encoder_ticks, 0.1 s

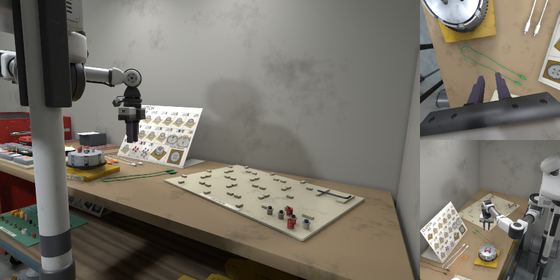R joints -79 97 88 130 83 87 31, 598 89 147, 0 0 -100, 99 15 0, 25. Torso joints 680. Base. Camera -174 -592 299, 90 42 -14, 43 -90 4
1148,3155,3052,3524,2998,3034,2398,25,680,0,0,2048

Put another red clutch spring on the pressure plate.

1235,3164,3054,3537,2993,3026,2288,25,680,0,0,2048
